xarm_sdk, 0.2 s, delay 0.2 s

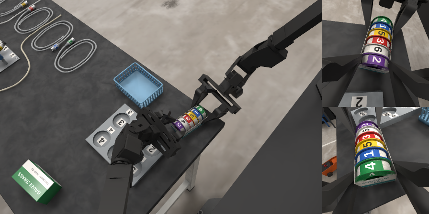R 375 -121 818, 17 78 -60, 98 -21 1, 52. L 391 -36 840, -13 -69 -72, -98 20 -2, 45. Camera 182 192 1512, 38 -32 -87, -73 -68 -7
right.set_servo_cartesian([374.9, -120.6, 817.8, 178.8, -52.8, 79.1])
right.set_gripper_position(664)
left.set_servo_cartesian([391.2, -36.3, 840.3, -178.5, -44.2, -102.6])
left.set_gripper_position(579)

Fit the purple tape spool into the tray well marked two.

right.set_servo_cartesian([374.6, -120.1, 817.9, 178.6, -52.9, 79.4])
right.set_gripper_position(622)
left.set_servo_cartesian([392.4, -36.4, 867.8, -178.0, -43.9, -102.8])
left.set_gripper_position(526)
